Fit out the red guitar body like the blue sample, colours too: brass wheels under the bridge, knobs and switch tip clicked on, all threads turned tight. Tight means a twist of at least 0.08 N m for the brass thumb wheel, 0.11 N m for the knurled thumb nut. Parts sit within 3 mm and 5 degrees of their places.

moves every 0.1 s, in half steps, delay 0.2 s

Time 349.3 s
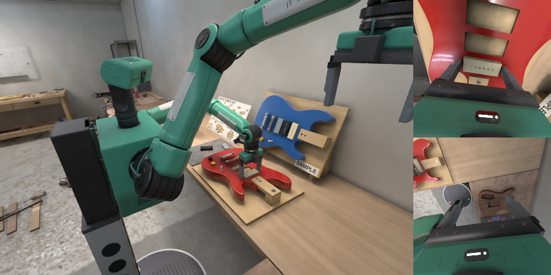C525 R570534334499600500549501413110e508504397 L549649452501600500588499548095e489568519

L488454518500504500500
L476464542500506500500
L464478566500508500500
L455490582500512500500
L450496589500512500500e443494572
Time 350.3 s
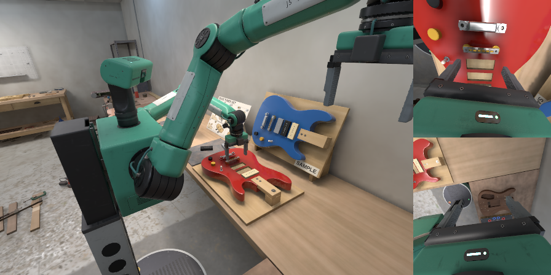C525 R570534334499600500549501413110e508504397 L534638480501600500593499536098e469562544

L450500591500514503500e425508553
L449498590499512502500e421510549
L449498590500512500500e419510545
L449498590500512500500e421514539
L450498589500512500500e419512535
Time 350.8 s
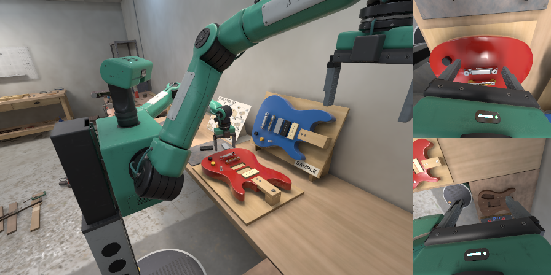C525 R570534334499600500549501413110e508504397 L521638506501600500597499524098e447563560

L452500590502512501500
L450502591502512501500
L450508589500512500500
L450512589500512500500
L451518587502512501500e436518512
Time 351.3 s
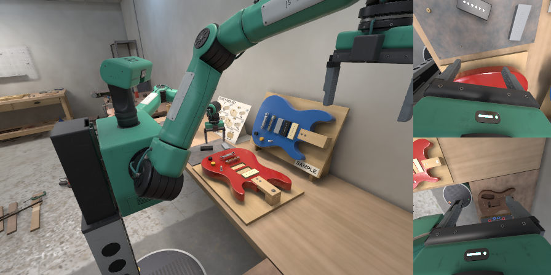C525 R570534334499600500549501413110e508504397 L508638531501600500599499513098e424567569

L455526582502512501500e444516508
L464532566501510498500e456520506
L472540547501508498500
L485542524
L494538508502502501500
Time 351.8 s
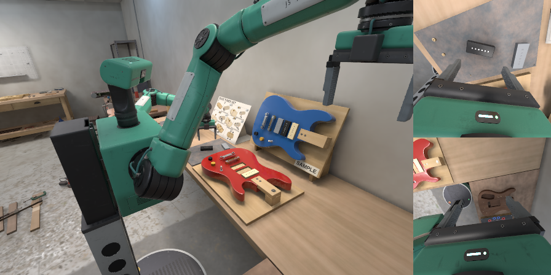C525 R570533334499600500549500413110e508504397 L496645553501600500600499502098e406572573

L498528499
L501514496
L500504497
hold
hold
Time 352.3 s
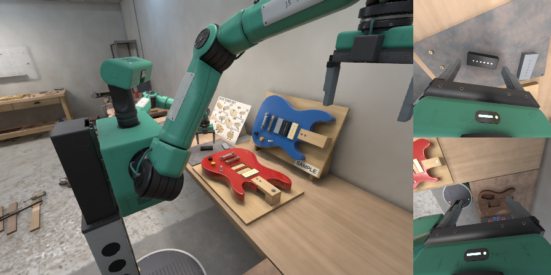C525 R570534334499600500549500413110e508504397 L494654557501600500600499499098e405576573

hold
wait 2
L501498496
hold
L501498496
hold
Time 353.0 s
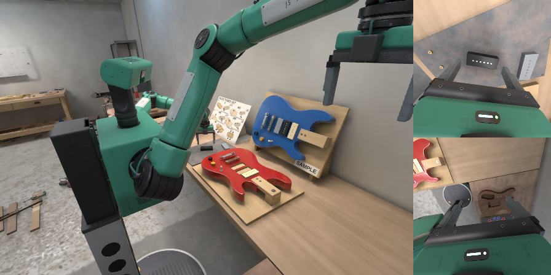C525 R570533334499600500549500413110e508504397 L495654557501600500600499499098e405576573

hold
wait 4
L497506497
L497514497
L498524499
L500530500
